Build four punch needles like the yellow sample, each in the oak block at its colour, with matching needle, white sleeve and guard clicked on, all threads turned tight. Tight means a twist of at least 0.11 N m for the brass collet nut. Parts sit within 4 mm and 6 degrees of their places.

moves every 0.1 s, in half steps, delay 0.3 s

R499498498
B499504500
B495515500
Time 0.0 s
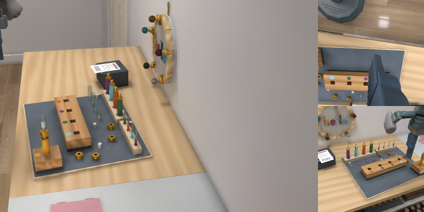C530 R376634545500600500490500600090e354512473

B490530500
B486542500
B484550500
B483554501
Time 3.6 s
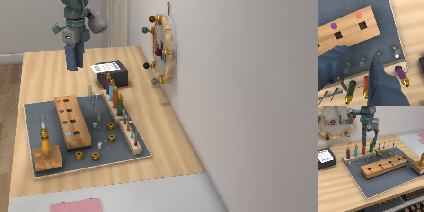C530 R436657582499600500532501595034e378535528

R582526499501510496500
R569524499501506496500
R554520499
R540518499501502498500
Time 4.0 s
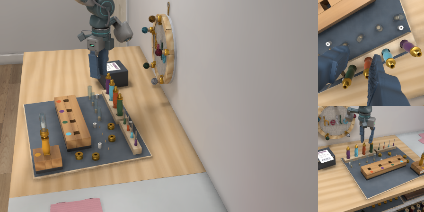C530 R459664582499600500543501590034e394552531

R524514497
R511510497
hold
hold
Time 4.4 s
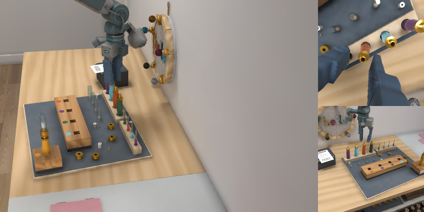C530 R468669582499600500544501590034e399559532

R498496499
hold
R499498498
R499502498
R499508496
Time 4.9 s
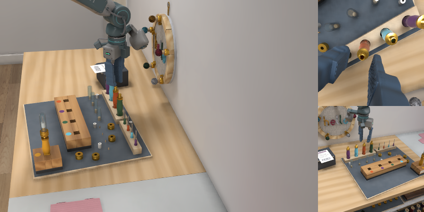C530 R469670582500600500544500590034e400561532

R499518498
R499528498
R499540498
R499546498
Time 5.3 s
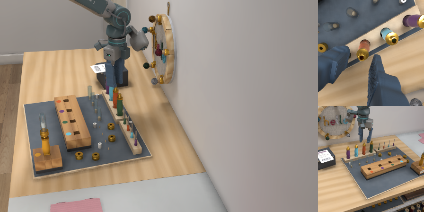C530 R469672582500600500544500590034e400562533

R499546498
R497538497
R497532497
R495524494
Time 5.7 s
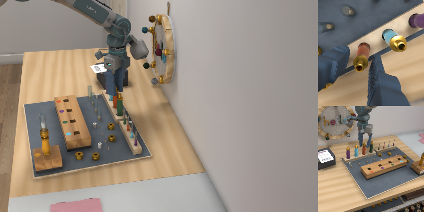C530 R469682582500600500544500590034e403568534

R495516494
R497506495
hold
R499498498
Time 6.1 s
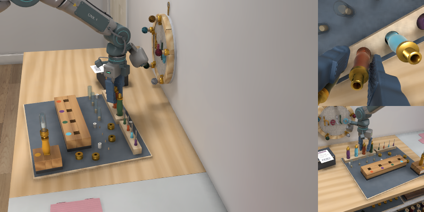C530 R469688581500600500544500590034e404571535

hold
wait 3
R497494497
R495492494
hold
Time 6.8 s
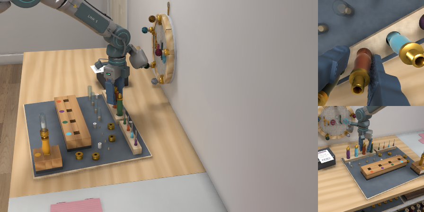C530 R469689581500600500544500590034e404571535

hold
hold
R499498498500500500467
hold
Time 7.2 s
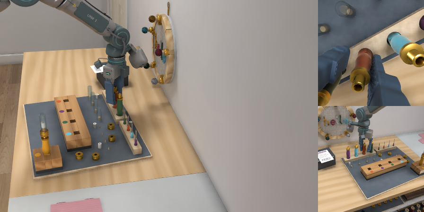C530 R469688581500600500544500590034e404570535

hold
hold
hold
hold
R498494499
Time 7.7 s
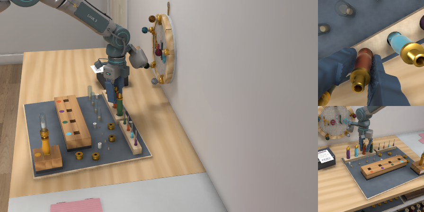C530 R469688581500600500544500590023e404570535

R498486499
R496470499
R497452497
R492440498
R478436498
